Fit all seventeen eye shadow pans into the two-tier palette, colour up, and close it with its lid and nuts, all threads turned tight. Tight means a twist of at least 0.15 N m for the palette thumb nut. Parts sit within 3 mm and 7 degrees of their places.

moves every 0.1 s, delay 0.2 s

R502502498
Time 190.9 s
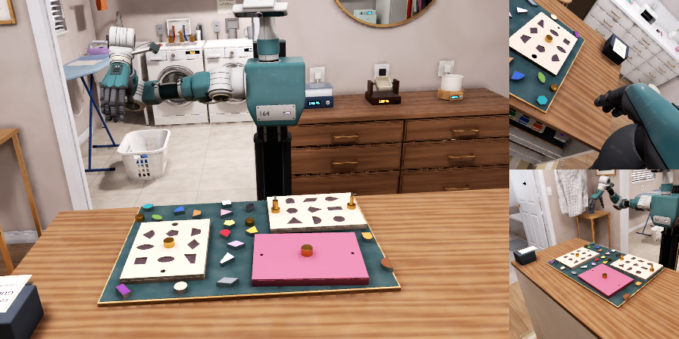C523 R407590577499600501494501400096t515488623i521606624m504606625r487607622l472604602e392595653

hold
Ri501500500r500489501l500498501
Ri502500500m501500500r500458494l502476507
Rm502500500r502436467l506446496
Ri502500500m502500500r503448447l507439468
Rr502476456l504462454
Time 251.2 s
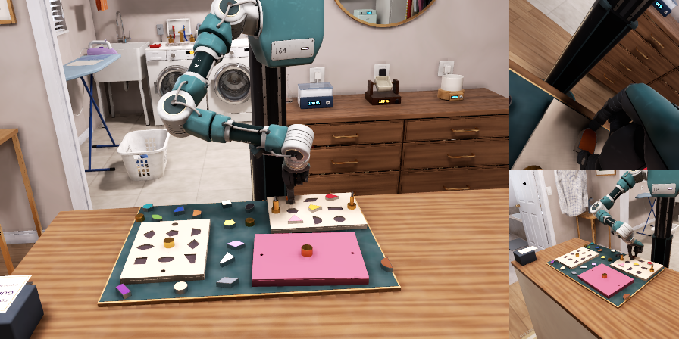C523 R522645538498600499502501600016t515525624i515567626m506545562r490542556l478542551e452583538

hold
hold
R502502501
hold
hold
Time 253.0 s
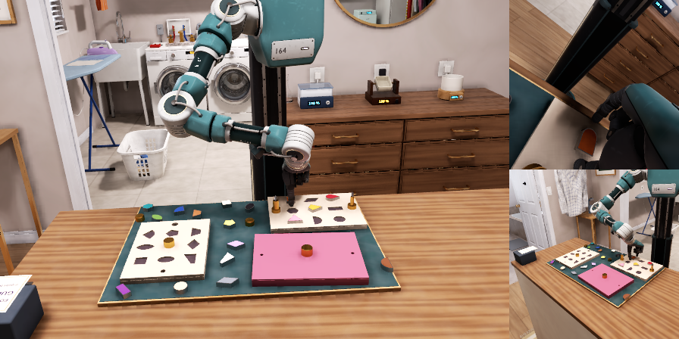C523 R522645538498600499502501600035t515514624i515583625m506544568r490542560l478540554e452583538

Rr500500502
R501500501i500497500r500500502
R500493500500501500500m500500501r500500502l501500501
R499481498500502500500
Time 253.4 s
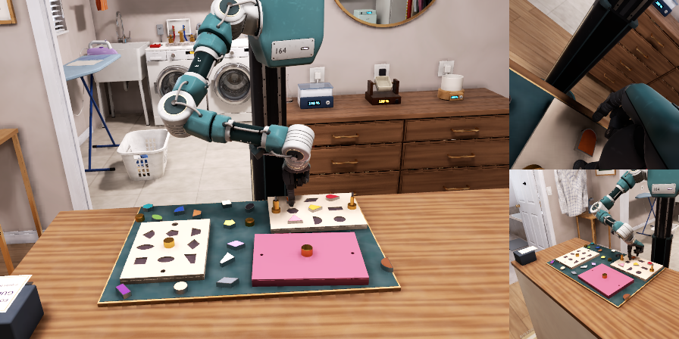C523 R522645538498600499502501600035t515513624i515582625m506544573r490541564l478540558e452583538

R494473488500509500500r500499501
R486472472500521500500l500499501
R479480457500532500500
R475491449500538500500
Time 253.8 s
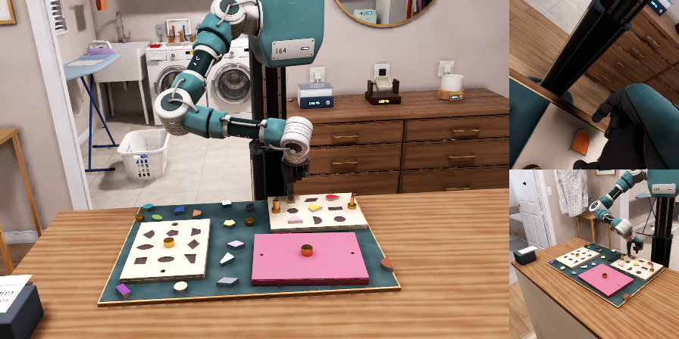C523 R521638536498600499508501600034t515513624i515580625m506544574r490541566l479540559e450580538

R473499446500540500500
R473501446500541500500l501500500
R474501446499541500500e481487507
R474501446499541500500
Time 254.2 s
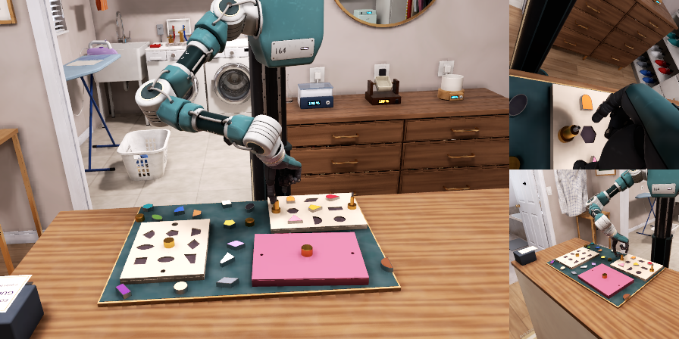C523 R513633519498600500550501587034t515513624i515580625m506544574r490540566l478539560e439574540

R473501446499541500500
R473501446499541500500
R474501446499541500500
R474501446499541500500
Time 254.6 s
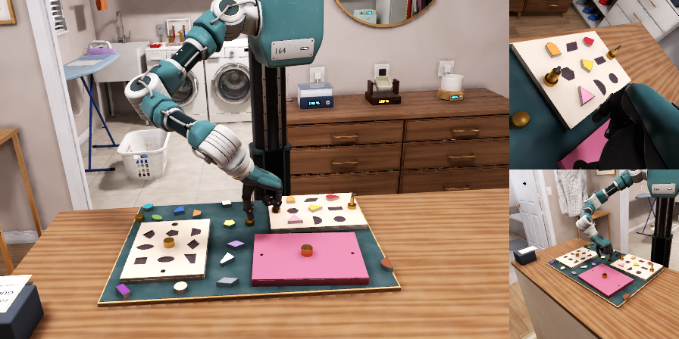C523 R501633492498600500593501537034t515513624i515580625m506544574r490540566l479539560e433571543

R474502447499541500500
R475502447499541501500
R478508452500537501500e507497491
R482517461499530500500e511501490
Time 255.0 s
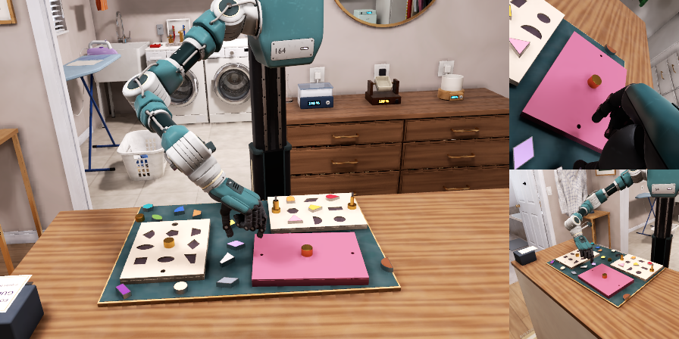C523 R492633472499600501599501486034t515513624i515580625m506544574r490540566l479539560e432570543

R489524474499520500500
R496524488499510501500
R500518498
R501509502
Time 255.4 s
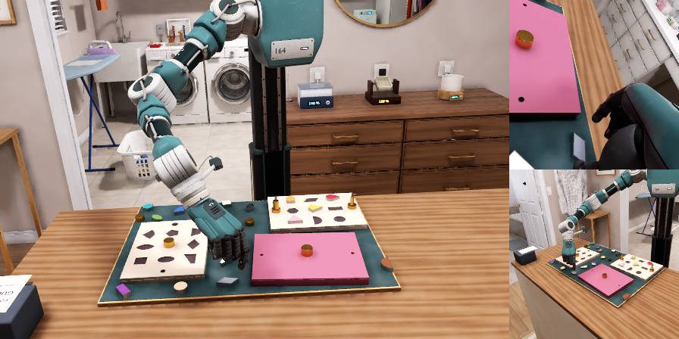C523 R482638452500600501579501439034t515513624i515580625m506544574r490540566l479539560e437571539

R501503502
hold
hold
R500505501t500505500i500495500
